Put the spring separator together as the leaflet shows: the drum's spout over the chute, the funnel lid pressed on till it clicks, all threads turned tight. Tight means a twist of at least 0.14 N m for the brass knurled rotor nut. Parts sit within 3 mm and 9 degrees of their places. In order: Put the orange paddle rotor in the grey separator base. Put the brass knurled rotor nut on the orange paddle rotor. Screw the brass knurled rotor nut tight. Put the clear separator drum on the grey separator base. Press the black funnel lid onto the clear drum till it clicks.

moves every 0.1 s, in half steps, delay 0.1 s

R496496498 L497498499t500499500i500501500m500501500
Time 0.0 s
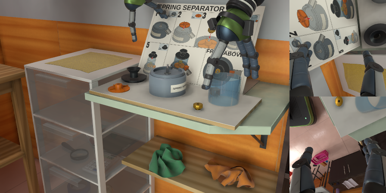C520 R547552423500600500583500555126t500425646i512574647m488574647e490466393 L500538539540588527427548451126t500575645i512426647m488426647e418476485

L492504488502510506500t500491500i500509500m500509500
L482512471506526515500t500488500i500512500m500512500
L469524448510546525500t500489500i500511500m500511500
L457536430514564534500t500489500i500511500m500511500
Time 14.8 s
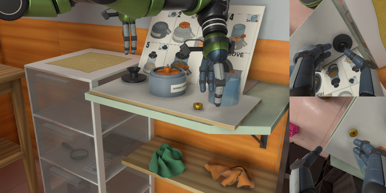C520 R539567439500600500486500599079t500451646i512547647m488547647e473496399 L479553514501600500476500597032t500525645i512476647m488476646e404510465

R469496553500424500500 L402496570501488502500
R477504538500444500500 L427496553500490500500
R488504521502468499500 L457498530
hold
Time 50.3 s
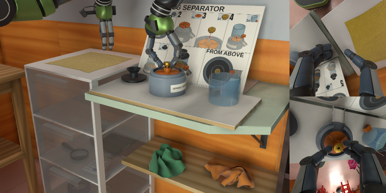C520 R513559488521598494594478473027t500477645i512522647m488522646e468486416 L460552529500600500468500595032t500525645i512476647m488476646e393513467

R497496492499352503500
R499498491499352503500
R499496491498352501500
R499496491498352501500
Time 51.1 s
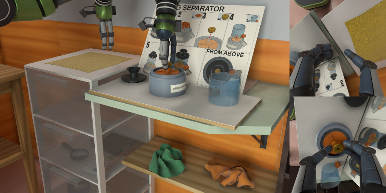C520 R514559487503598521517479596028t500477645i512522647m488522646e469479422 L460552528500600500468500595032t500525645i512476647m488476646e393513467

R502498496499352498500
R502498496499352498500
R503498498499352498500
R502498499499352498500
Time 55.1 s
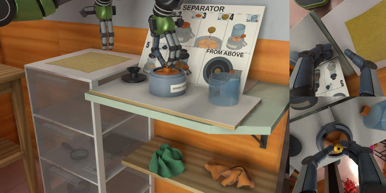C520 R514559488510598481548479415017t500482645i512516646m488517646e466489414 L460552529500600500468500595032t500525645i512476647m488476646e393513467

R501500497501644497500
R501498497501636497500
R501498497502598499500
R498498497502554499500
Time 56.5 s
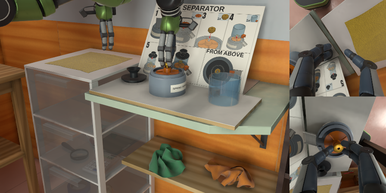C520 R514559488492598482468480407017t500482645i512516646m488517646e463493411 L460552528500600500468500595032t500525645i512476647m488476646e393513467

R495498496496468498500t500499500i500501500m500501500
R493498497497450499500t500498500i500502500m500503500
R493500497499418498500t500497500i500503500m500504500
R494498495500386500500m500503500
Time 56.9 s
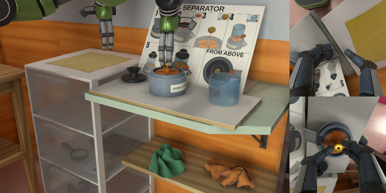C520 R514559489496598479481479404021t500480645i512518647m488518646e463493412 L460552528500600500468500595032t500525645i512476647m488476646e393513467

R494498495500364500500
R495498496501356502500i500501500m500501500
R495498496501352502500i500502500m500501500
R497498495501352502500t500499500
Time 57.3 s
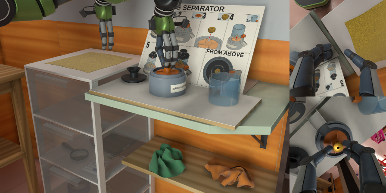C520 R513559488510598481546478414025t500478645i512520647m488521646e465490413 L460552528500600500468500595032t500525645i512476647m488476646e393513467

R495498493501352502500m500501500
R495496493501352502500
R494496492499352503500
R496496491499352503500
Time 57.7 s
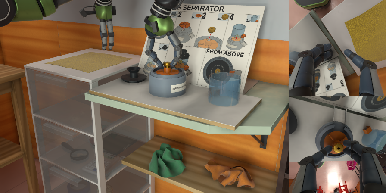C520 R513559488521598495595478477028t500477645i512522647m488522646e468485417 L460552529500600500468500595032t500525645i512476647m488476646e393513467

R497498492499352503500
R499498491498352501500
R500496493498352501500
R499496491498352501500
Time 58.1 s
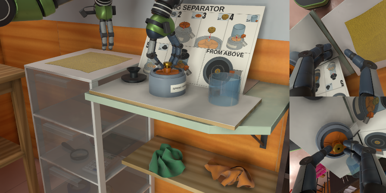C520 R513559488518598512581478555028t500477645i512522647m488522646e470480421 L460552528500600500468500595032t500525645i512476647m488476646e393513467

R500496493498352501500
R500496493498352501500
R501496494499352498500
R502496496499352498500
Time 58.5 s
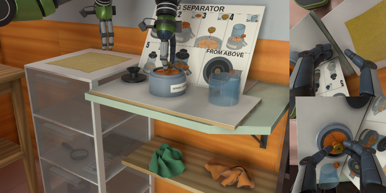C520 R514559487502598521513479597028t500477645i512522647m488522646e468480422 L460552529500600500468500595032t500525645i512476647m488476646e393513467

R502498496499352498500
R503498498499352498500
R503498498500352500500
R503498501500352500500
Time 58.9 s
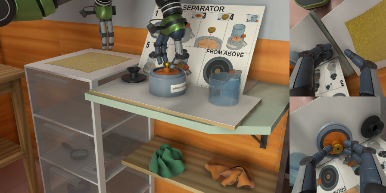C520 R514559487486598516437479574028t500477645i512522647m488522646e465485419 L460552528500600500468500595032t500525645i512476647m488476646e393513467

R501498502500352500500
R501500502501360497500
R502498499502400496500
hold
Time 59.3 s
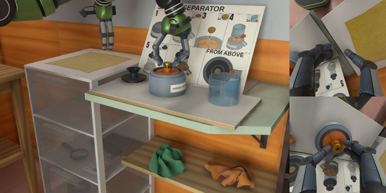C520 R514559488478598500403478503028t500477645i512522647m488522646e463490416 L460552528500600500468500595032t500525645i512476647m488476646e393513467

R501498497502480499500
hold
hold
hold
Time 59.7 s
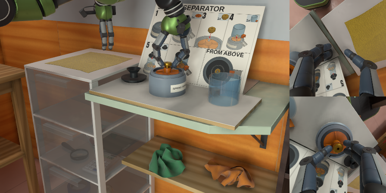C520 R514559488480598495404479479028t500477645i512522647m488522646e462492414 L460552528500600500468500595032t500525645i512476647m488476646e393513467

R498498497500506500500t500504500i500495500m500496500
R498496497500512500500
R498498497500522500500t500504500i500495500m500496500
R498498497500532500500t500501500i500499500m500499500
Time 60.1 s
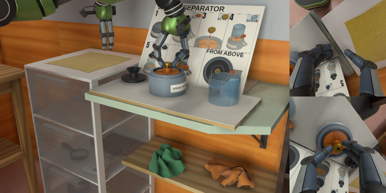C520 R514559488479598496404479483022t500479645i512518647m488519646e462492414 L460552528500600500468500595032t500525645i512476647m488476646e393513467

R497498495500546500500t500505498i500498499m500498499
R498498494500562500500t500509496i500494497m500494498
R497498492500590500500t500512495i500492497m500492497
R495496493500616500500
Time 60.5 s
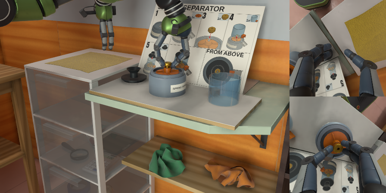C520 R514559488479598502403479510018t500481645i512516646m488517646e462491415 L460552529500600500468500595032t500525645i512476647m488476646e393513467

R494496492499636498500i500492498m500493498
R493496493499644498500t500511497
R493496493497646499500
R493496493498646501500t500511496
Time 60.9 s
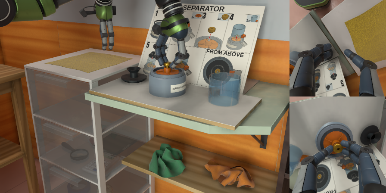C520 R514559487486598516435479573017t500481645i512515646m488516646e464487418 L460552528500600500468500595032t500525645i512476647m488476646e393513467

R491496494498646501500
R491496494498646501500
R491496497498644501500
R491496497498644501500
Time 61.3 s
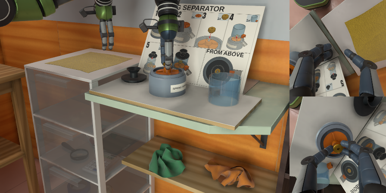C520 R514559487503598521510479597017t500482644i512515646m488516646e467481422 L460552528500600500468500595032t500525645i512476647m488476646e393513467

R492496498500644500500
R492496498500646500500
R493496500501646502500
R493496500501638502500
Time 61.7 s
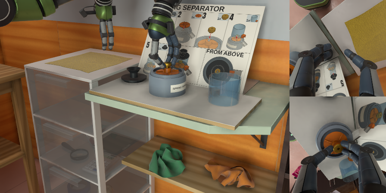C520 R513559487518598512578479559017t500482644i512516646m488517646e469479422 L460552528500600500468500595032t500525645i512476647m488476646e393513467

R494496499501600502500
R494496499501556502500
hold
Rt500509497i500491496m500491497
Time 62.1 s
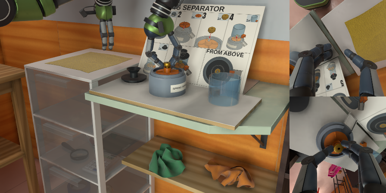C520 R513559488521598502597479511017t500482644i512516646m488517646e469482419 L460552529500600500468500595032t500525645i512476647m488476646e393513467

R497496495500500500500
hold
R496496498500502500500t500516494i500486495m500486495
R496496498500506500500t500520492i500483493m500483493
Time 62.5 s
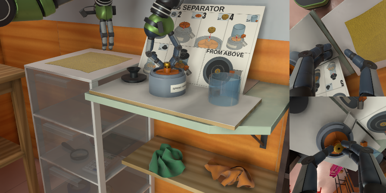C520 R513559488520598502597479510017t500483644i512516646m488517646e469482419 L460552528500600500468500595032t500525645i512476647m488476646e393514467

R496496498500516500500t500520491i500481492m500482492
R496496498500526500500
R497496499500536500500
R497496499501542497500
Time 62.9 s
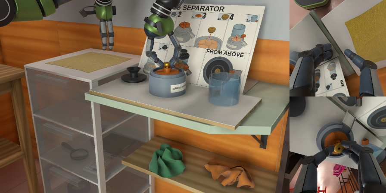C520 R513559488520598499598480499016t500484644i512516646m488516646e469482419 L460552528500600500468500595032t500525645i512476647m488476646e393514467

R497496499501544497500
R497496499501546497500
R499496498500546500500
R499496498500546500500
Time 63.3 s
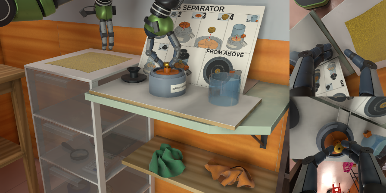C520 R513559488520598494595479475015t500484644i512516646m488516646e469484417 L460552528500600500468500595032t500525645i512476647m488476646e393513467

R499496498500546500500
R499496498502546499500
R499496498502546499500
R499496498502546499500
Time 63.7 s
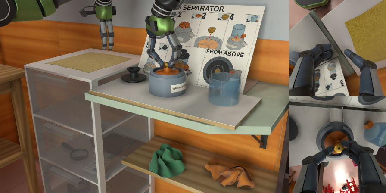C520 R513559488518598489585479451015t500484644i512516646m488516646e468486416 L460552529500600500468500595032t500525645i512476647m488476646e393513467

R499496498500546500500
R498496497500546500500
R498496497499542498500
R497496495499532498500t500519492m500480492
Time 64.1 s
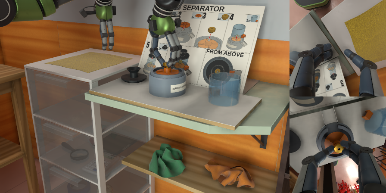C520 R513559489514598485570480431015t500484644i512515646m488517646e467488415 L461553529500600500468500595032t500525645i512476647m488476646e393513467

R495496493499524498500
R494496495500518500500
R494498495500516500500
R494498495500516500500
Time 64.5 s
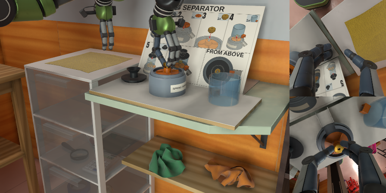C520 R514559489512598483560480422015t500484644i512514646m488518646e467489414 L461553529500600500468500595032t500525645i512476647m488476646e393514467

R497496495500498500500
hold
hold
hold
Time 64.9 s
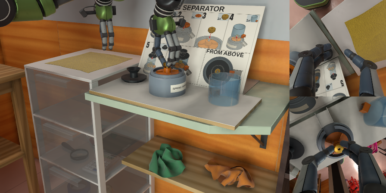C520 R514559489512598484559480422015t500484644i512514646m488518646e467489414 L460552528500600500468500595032t500525645i512476647m488476646e393514467

Rt500518492i500484493m500479490
R498498497500500500500
hold
hold
hold
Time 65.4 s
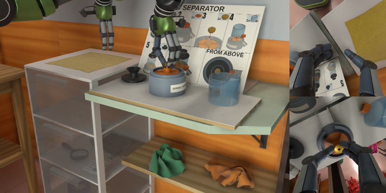C520 R514559489511598484559480422015t500484644i512514646m488517646e467489414 L460552528500600500468500595032t500525645i512476647m488476646e393514467

R498498497500500500500
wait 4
Rt500509497i500492497m500489496
Rt500499500i500499500m500499500
Rt500498500i500501500m500501500
Rt500498500i500502500m500502500
Rt500497500i500503500m500503500
